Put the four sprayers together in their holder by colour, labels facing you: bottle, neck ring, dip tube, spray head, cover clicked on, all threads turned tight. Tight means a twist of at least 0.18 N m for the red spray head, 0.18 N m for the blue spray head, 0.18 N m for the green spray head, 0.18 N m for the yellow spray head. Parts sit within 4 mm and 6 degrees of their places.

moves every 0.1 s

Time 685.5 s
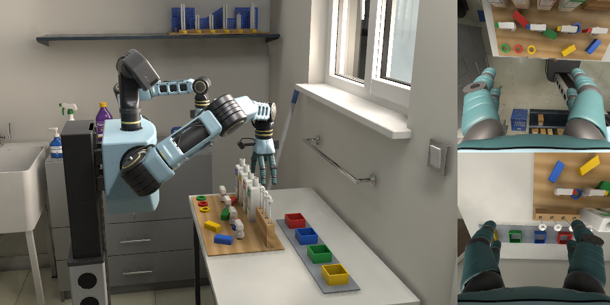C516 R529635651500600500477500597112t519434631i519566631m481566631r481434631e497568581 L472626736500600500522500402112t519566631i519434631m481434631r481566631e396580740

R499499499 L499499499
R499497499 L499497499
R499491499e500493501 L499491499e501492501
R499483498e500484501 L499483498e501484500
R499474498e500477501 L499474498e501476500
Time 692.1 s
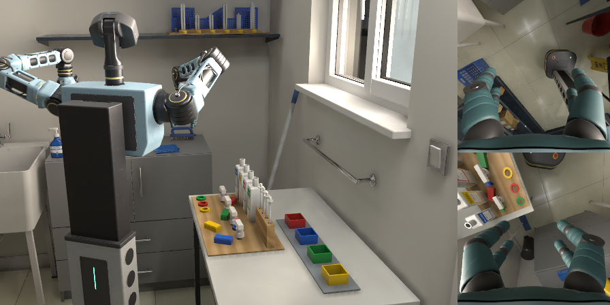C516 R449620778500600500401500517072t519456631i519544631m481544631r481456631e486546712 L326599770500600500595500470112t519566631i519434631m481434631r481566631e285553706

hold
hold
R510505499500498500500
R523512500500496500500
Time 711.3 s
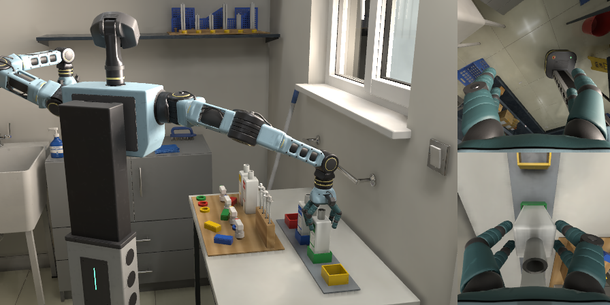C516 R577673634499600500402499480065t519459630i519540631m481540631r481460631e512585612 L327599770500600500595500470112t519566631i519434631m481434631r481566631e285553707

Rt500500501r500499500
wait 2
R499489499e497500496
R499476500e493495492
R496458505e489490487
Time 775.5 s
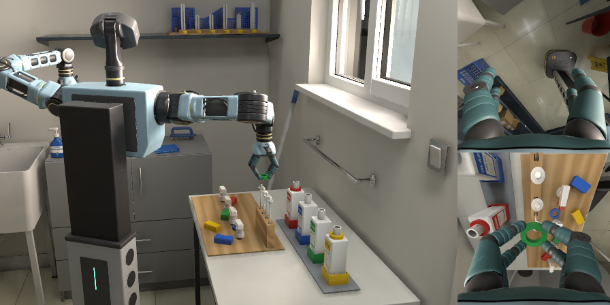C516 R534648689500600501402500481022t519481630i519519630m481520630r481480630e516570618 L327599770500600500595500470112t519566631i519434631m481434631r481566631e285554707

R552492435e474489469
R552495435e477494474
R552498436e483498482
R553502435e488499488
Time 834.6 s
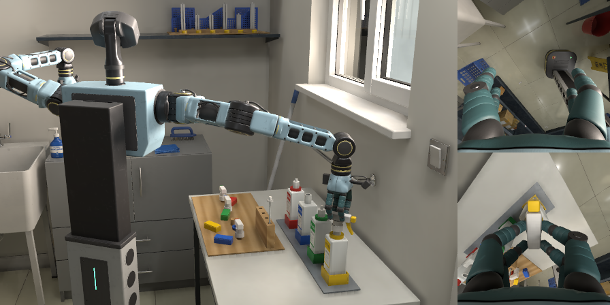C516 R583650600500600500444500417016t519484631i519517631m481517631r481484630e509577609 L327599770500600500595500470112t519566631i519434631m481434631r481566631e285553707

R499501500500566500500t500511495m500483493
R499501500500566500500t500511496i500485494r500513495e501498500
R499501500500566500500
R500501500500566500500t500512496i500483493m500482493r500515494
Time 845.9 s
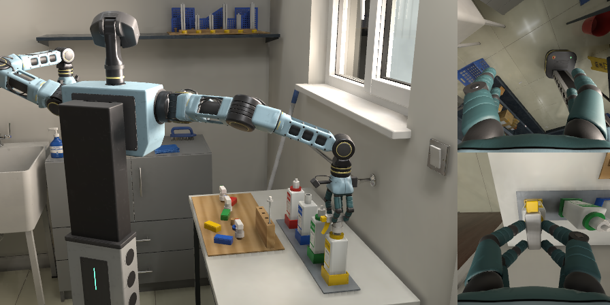C516 R583651600500600500482500598023t519481630i519519631m481520631r481482630e511573611 L327599770500600500595500470112t519566631i519434631m481434631r481566631e285553707

Rt500494500i500506500m500506500r500493500
Rt500496500i500504500m500503500r500495500
hold
R499498500r500499500
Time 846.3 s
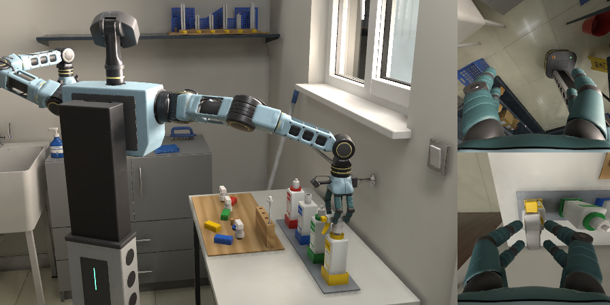C516 R583651600500600500482500598032t519476631i519524631m481524631r481476631e511573611 L327599770500600500595500470112t519566631i519434631m481434631r481566631e285553707

R499492500500497500500
R499485500500491500500
R499482500500480500500
R499482500500468500500e496497496
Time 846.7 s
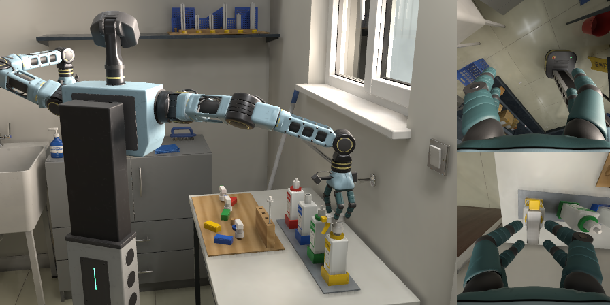C516 R583647600500600500468500595032t519476631i519524631m481524631r481476631e510571610 L327599770500600500595500470112t519566631i519434631m481434631r481566631e285553707

R499488500500452500500e497502496
R500494500500439500500
R500498500500431500500
R500500500500429500500
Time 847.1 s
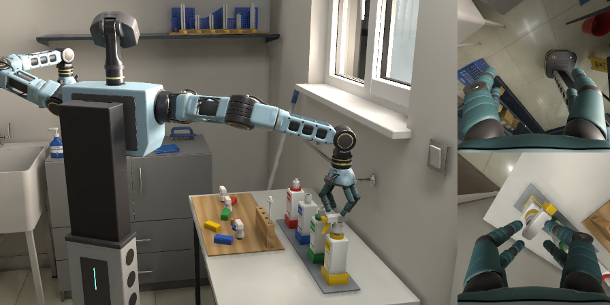C516 R583644600500600500415500552032t519476631i519524631m481524631r481476631e509572609 L327599770500600500595500470112t519566631i519434631m481434631r481566631e285554707

R499500500500428500500
R499500500500428500500
R499499500501428500500e497506498
R499499500500428499500
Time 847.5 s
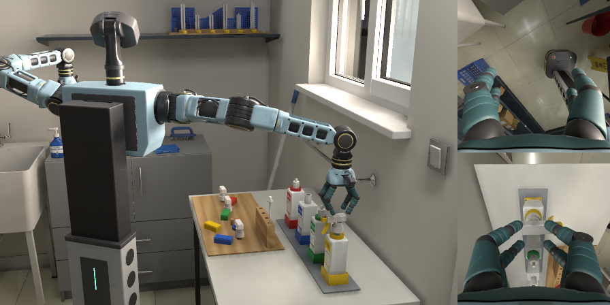C516 R583644600500600500404500471032t519476631i519524631m481524631r481476631e509573609 L327599770500600500595500470112t519566631i519434631m481434631r481566631e285554707

R499499500500428499500
R499500500500427500500
R499500500500427500500e499507498
R499500500500429500500
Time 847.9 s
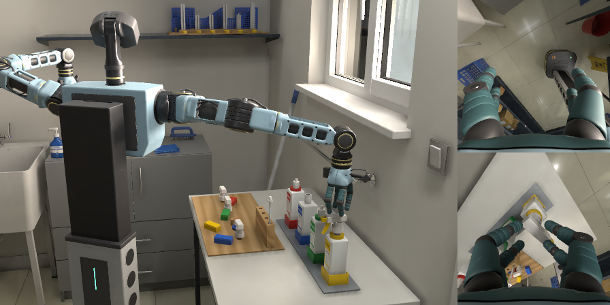C516 R583644600500600500459500409032t519476631i519524631m481524631r481476631e509575608 L327599770500600500595500470112t519566631i519434631m481434631r481566631e285554707

R499504500500438500500
R499509500500449500500t500504500i500495500m500496500r500504500
R500515500500464500500
R500516500500477500500m500496500
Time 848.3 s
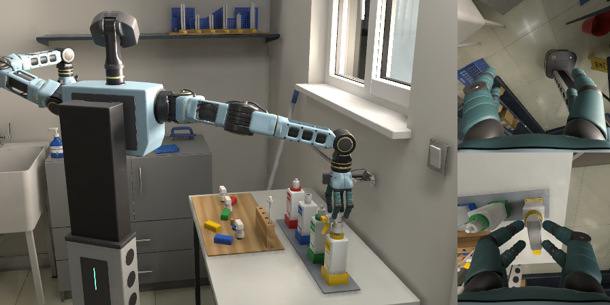C516 R583648600500600500515500401025t519479631i519520631m481521631r481479631e509577608 L327599770500600500595500470112t519566631i519434631m481434631r481566631e285553707

R500512500t500504500i500495500m500496500r500504500
R499506500500498500500m500496500r500504500
R499503500500511500500t500504500m500496500
R499502500500525500500t500504499i500492498m500492498r500507498
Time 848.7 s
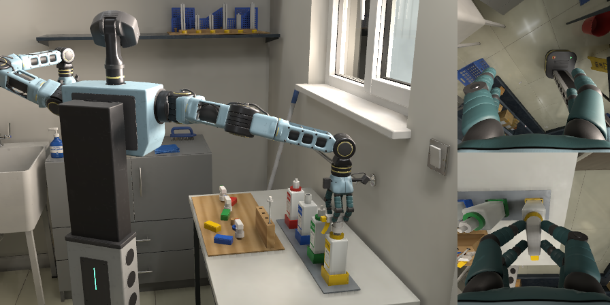C516 R583650600500600500515500401020t519482631i519518631m481518631r481482631e509578609 L327599770500600500595500470112t519566631i519434631m481434631r481566631e285553707

R499502500500542500500t500514494i500477489m500477489r500522490
R499501500500555500500t500523488i500465478m500465479r500534480e500500500
R500501500500563500500t500521490i500468481m500468481r500531482
R500500500500566500500t499519491i500469483m500470483r500530484
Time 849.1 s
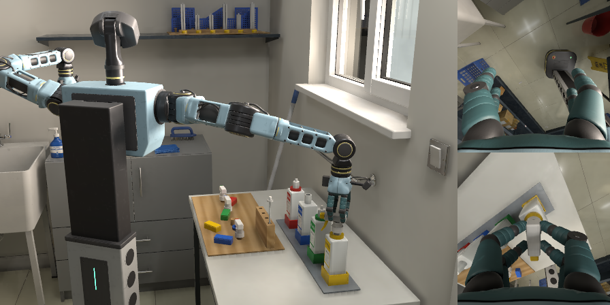C516 R583651600500600500454500411015t519484630i519515630m481516630r481484630e510578609 L327599770500600500595500470112t519566631i519434631m481434631r481566631e285554707

R499500500500567500500i500469482
R499500500500567500500t500520491m500469483r500530483
R499500500500566500500e501498500
R499500500500566500500
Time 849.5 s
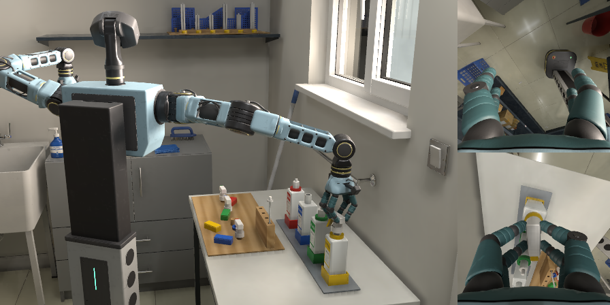C516 R583651600500600500405500470015t519484630i519515630m481516630r481484630e510576609 L327599770500600500595500470112t519566631i519434631m481434631r481566631e285554707

R499500500500566500500
R499500500499567500500
R500500500500567500500e502499501
R500500500500567501500
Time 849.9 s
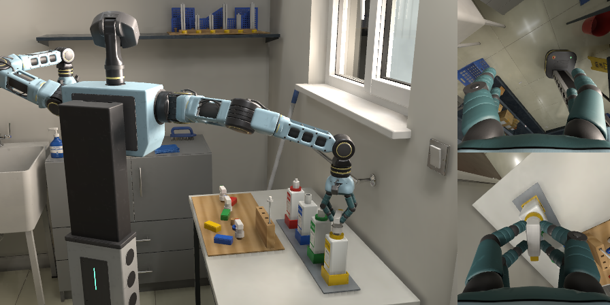C516 R583651600500600500411500545015t519484630i519515630m481516630r481484630e510575610 L327599770500600500595500470112t519566631i519434631m481434631r481566631e285554707

R499500500500566501500
R499500500500564501500
R499500500500557500500
R499500500500546500500t500515494i500476488m500476489r500523489
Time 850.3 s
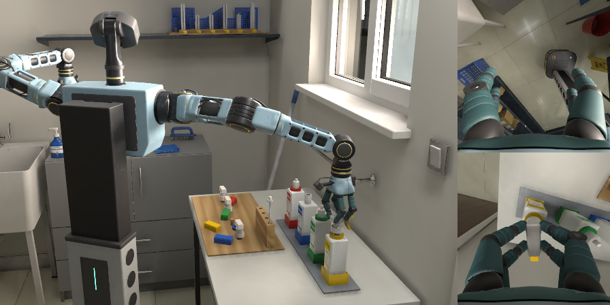C516 R583651600500600500463500593016t519484630i519515630m481516630r481484630e511574610 L327599770500600500595500470112t519566631i519434631m481434631r481566631e285554707

R499500500500530500500t500505498i500491497m500491497r500508497
Rt500499500i500501500m500501500r500499500
Rt500497500i500503500m500503500r500497500
Rt500497500i500504500m500504500r500496500
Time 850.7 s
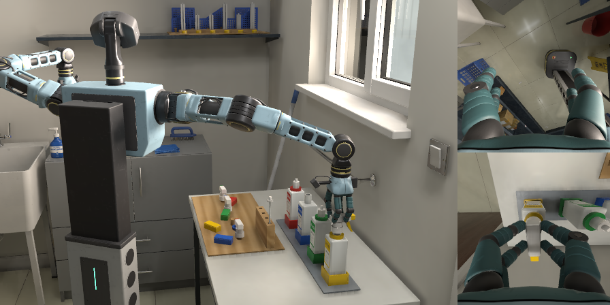C516 R583651600500600500482500598021t519481630i519518630m481519630r481482630e511573611 L327599770500600500595500470112t519566631i519434631m481434631r481566631e285554707

hold
Rt500498500
Rt500499500i500503500m500502500r500498500
Rt500498500i500503500m500502500r500498500
R499495500500498500500t500498501i500503501m500502501r500497501
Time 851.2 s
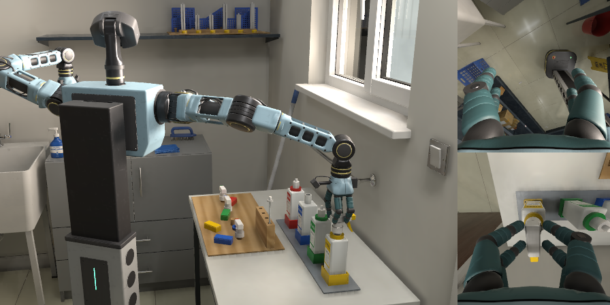C516 R583651600500600500482500598027t519478630i519522631m481522630r481478630e511573611 L327599770500600500595500470112t519566631i519434631m481434631r481566631e285554707

R499488500500495500500m500502501
R499483500500486500500i500502500
R499482500500475500500i500501500m500501500
R499485500500460500500t500499500e496499496
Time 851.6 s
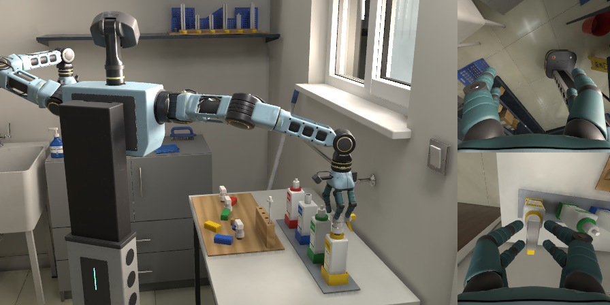C516 R583646600500600500463500593031t519477631i519524631m481524631r481477631e510571610 L327599770500600500595500470112t519566631i519434631m481434631r481566631e285554707

R499491500500445500500e496503496
R500496500500435500500e497506497
R499499500500430500500
R500500500500428500500
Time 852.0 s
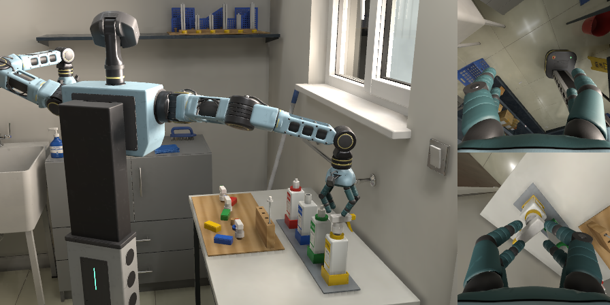C516 R583645600500600500410500544032t519476631i519524631m481524631r481477631e509573609 L327599770500600500595500470112t519566631i519434631m481434631r481566631e285553707

R499500500500428500500
R499500500500428499500
R499499500500428499500e497506496
R499499500501428499500
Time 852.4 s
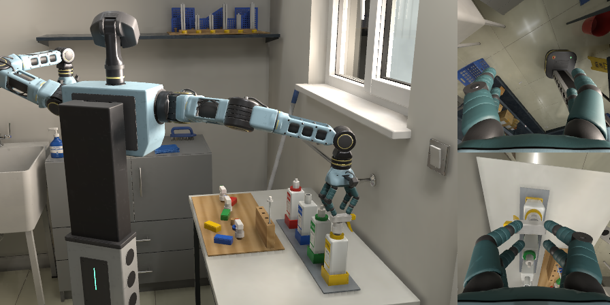C516 R583645600500600500408500461032t519476631i519524631m481524631r481477631e509573608 L327599770500600500595500470112t519566631i519434631m481434631r481566631e285554707

R499499499500428500500
R499500499500428500500
R499500500500427500500
R500502501500433500500
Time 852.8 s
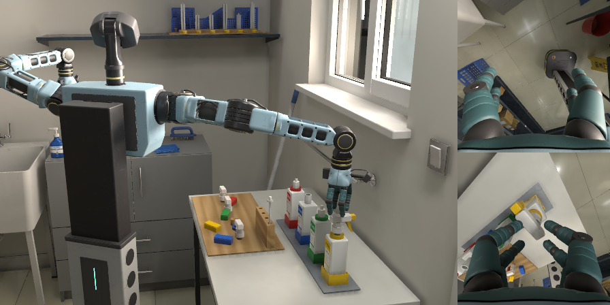C516 R583645600500600500468500405032t519476631i519524631m481524631r481477631e509575608 L327599770500600500595500470112t519566631i519434631m481434631r481566631e285554707

R500507500500442500500
R499512500500457500500t500504500i500495500m500495500r500505500
R499516500500471500500e501511500
R499515500500484500500t500504500i500495500m500495500
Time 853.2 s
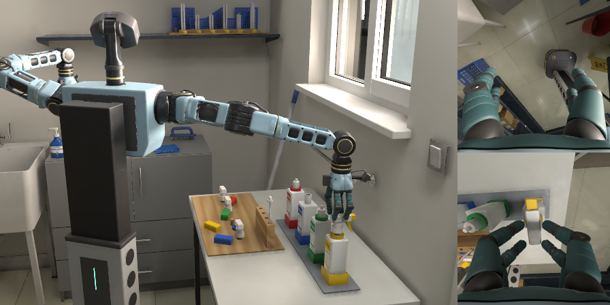C516 R583649600500600500517500401025t519479631i519520631m481520631r481480631e509577608 L327599770500600500595500470112t519566631i519434631m481434631r481566631e285554707

Rt500504500i500495500m500495500r500505500
R500504500500504500500t500504500i500495500m500495500r500505500
R499502500500517500500t500504500i500495500m500495500
R499502500500535500500t499500500i500498500m500498500r500501500
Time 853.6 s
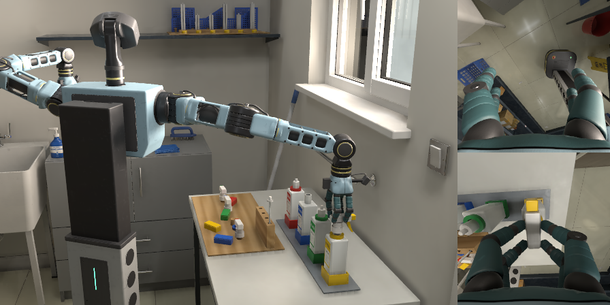C516 R583651600500600500510500400019t519482631i519517632m481518632r481483631e509579609 L327599770500600500595500470112t519566631i519434631m481434631r481566631e285554707

R499502500500552500500t500511496i500482492m500481492r500518493
R500502500500564500500t500522489i500467480m500465480r500533481
R500501500500571500500t500530483i500459470m500457469r500542470e500498499
R500501500500573500500t500528484i500460471m500458470
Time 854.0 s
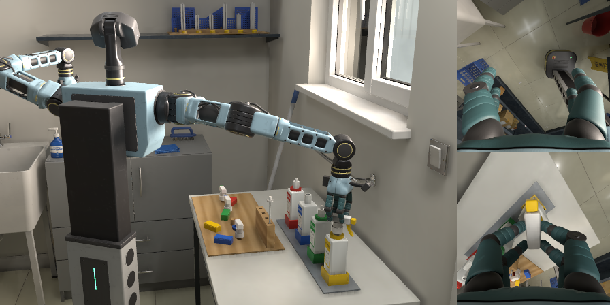C516 R583651600500600500441500419015t519484630i519515630m481516631r481485630e510578609 L327599770500600500595500470112t519566631i519434631m481434631r481566631e285554707

R500500500500573500500r500540471
R499500500499572500500t500527485
R499500500499572500500e500497500
R499500500499572500500
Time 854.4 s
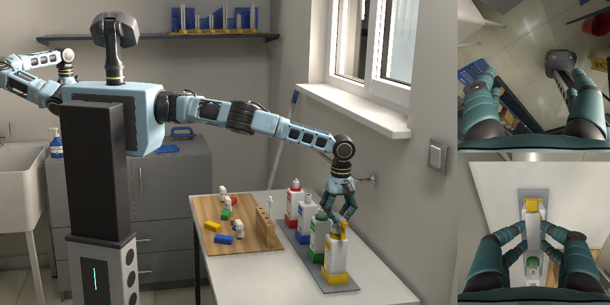C516 R583651600500600500400500491015t519484630i519515630m481516631r481485630e510576610 L327599770500600500595500470112t519566631i519434631m481434631r481566631e285554707

R500500500500572500500
R500500500500572500500
R499500500500572500500
R499500500499567500500e502497501
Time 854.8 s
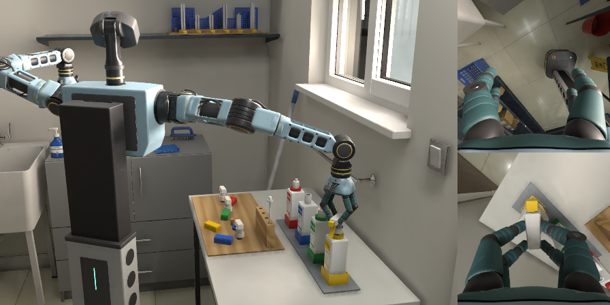C516 R583651600500600500427500568015t519484630i519515630m481516631r481485630e511575610 L327599770500600500595500470112t519566631i519434631m481434631r481566631e285554707

R499500500500557500500
R499500500500545500500
R499500499500533501500
R499500500500524501500
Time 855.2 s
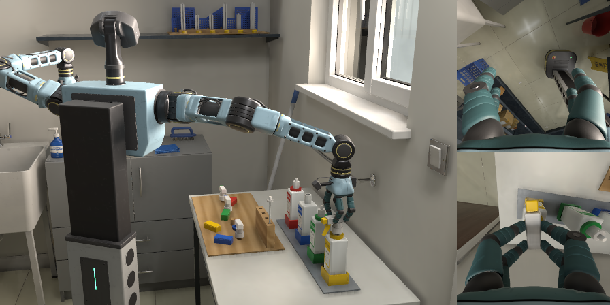C516 R583651600500600500470500596015t519484630i519515630m481516631r481485630e511574610 L327599770500600500595500470112t519566631i519434631m481434631r481566631e285553707

R499500500500517501500
R499500500500513500500
R499500500500510500500
R499500500500508500500
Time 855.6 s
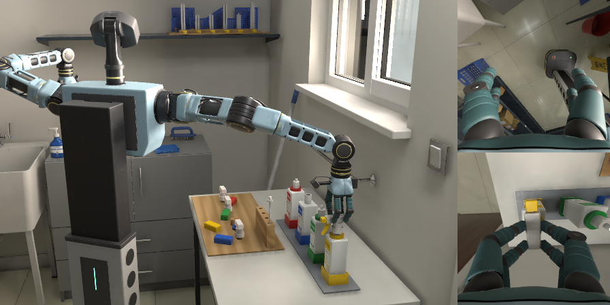C516 R583652600501600500485500599015t519484630i519515630m481516631r481485630e511574610 L327599770500600500595500470112t519566631i519434631m481434631r481566631e285553707

R499500500500507501500
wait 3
Rt500521490i500468481m500466480r500532481
Rt500507497i500488495m500487495r500512495
Rt500499500i500501500m500501500r500499500
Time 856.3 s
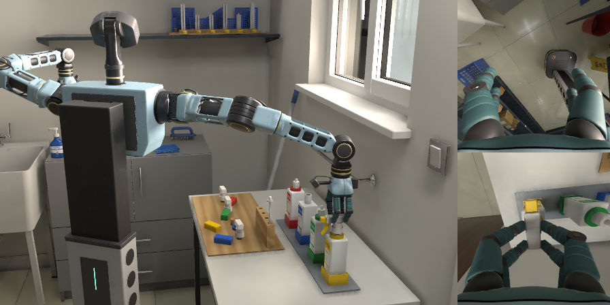C516 R583652600500600500489500599017t519482630i519515631m481517631r481485630e511574611 L327599770500600500595500470112t519566631i519434631m481434631r481566631e285553707

Rt500497500i500503500m500503500r500497500
Rt500496500i500505500m500505500r500496500
R499500500500501500500
hold
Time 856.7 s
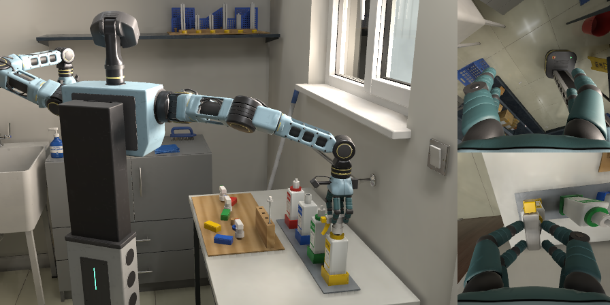C516 R583652600500600500490500600025t519478630i519520631m481522631r481481630e511574611 L327599770500600500595500470112t519566631i519434631m481434631r481566631e285554707

Rm500501500
R499497500i500503500m500501500r500497500
R499488500t500499501i500503500m500501500r500496500
R499477501i500503500m500502500
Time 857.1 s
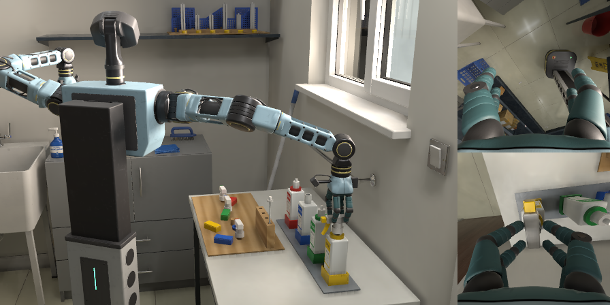C516 R583650600500600500491500600029t519477630i519522631m481523631r481478630e511573611 L327599770500600500595500470112t519566631i519434631m481434631r481566631e285553707

R496461506499497500500t500499501
R492451514499493500500t500496500i500504500m500504500r500496500e485474490
R484451528499487500500t500496500
R477460541500481500500
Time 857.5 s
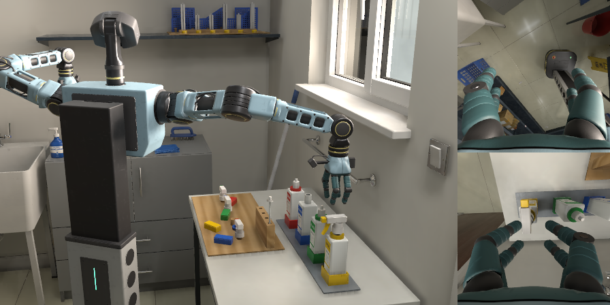C516 R581635606500600499481501598036t519474631i519526631m481526631r481474630e507565608 L327599770500600500595500470112t519566631i519434631m481434631r481566631e285554707

R469475554500474500500
R462489561499469501500
R457501565499466501500e481486490
R453509564499466501500e485492492
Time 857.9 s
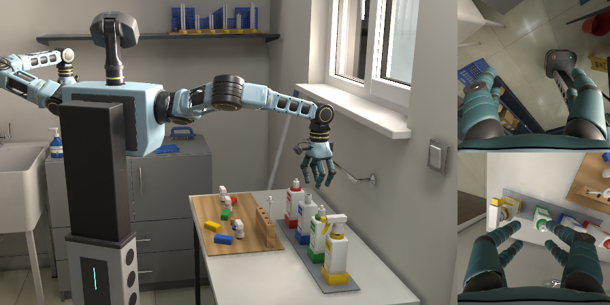C516 R569631626501600497449503586037t519473631i519527631m481527631r481473631e499557604 L327599770500600500595500470112t519566631i519434631m481434631r481566631e285554707

R450514562500465501500e489495494
R448516559500465502500e493496497
R445516557499465502500e497497499
R443516555499465502500e501498501
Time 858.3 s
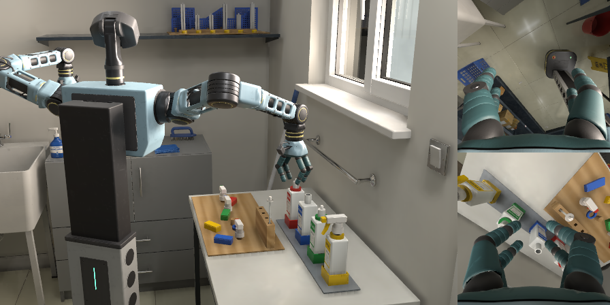C516 R552636646502600495419504559037t519473631i519527631m481527631r481473631e496555603 L327599770500600500595500470112t519566631i519434631m481434631r481566631e285554707

R440517552499465502500e504499503
R439520548499466503500e509500506
R438525544499467503500e515503510
R438531540499468503500e521506513
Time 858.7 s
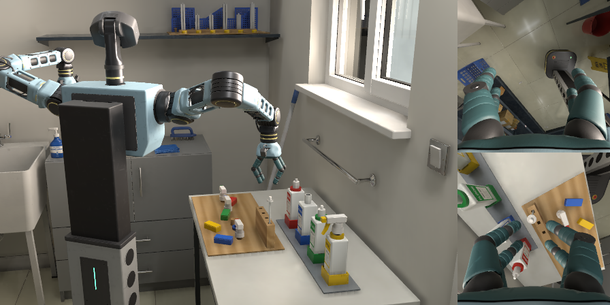C516 R532643662502600493403503523037t519473631i519527631m481527631r481473631e498554605 L327599770500600500595500470112t519566631i519434631m481434631r481566631e285554707

R441540535500471503500
R446548530500474503500
R456558523500479502500
R465564518500483502500
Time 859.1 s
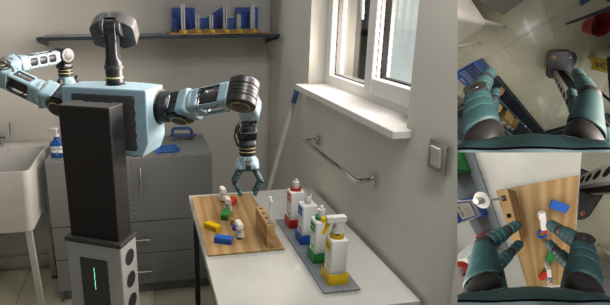C516 R515660673502600493400501493037t519473631i519527631m481527631r481473630e510559613 L327599770500600500595500470112t519566631i519434631m481434631r481566631e285554707

R475562512500488501500
R482554507500492501500
R489536503
R494520501501498500500
